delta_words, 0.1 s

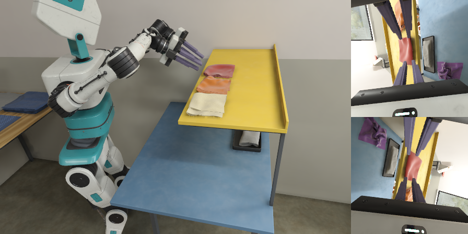R 68 407 1107, 82 57 3, 57 -82 -10, 17. L 86 408 1208, 75 57 -34, -56 82 11, 17. Base. Camera 841, -4 52 85, 100 9 0

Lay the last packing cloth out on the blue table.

R left 16 up 8 away 1 tipleft 1 L left 14 up 9 away 5 tipleft 1 B500500500
